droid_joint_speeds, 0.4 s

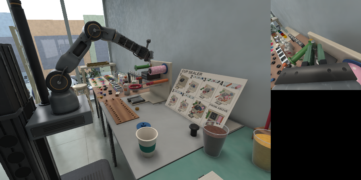R joints -4 36 83 103 40 -119, 714 164 370, 69 68 -25, 70 -71 1, 13. Torso joints 510. Base. Camera 151 -766 452, 39 87 -32, 90 -43 -7

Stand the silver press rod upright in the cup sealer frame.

[0.00, 0.01, 0.01, 0.04, -0.02, -0.02, 0.93, 0.000, 0.000, 0.000, 0.000]
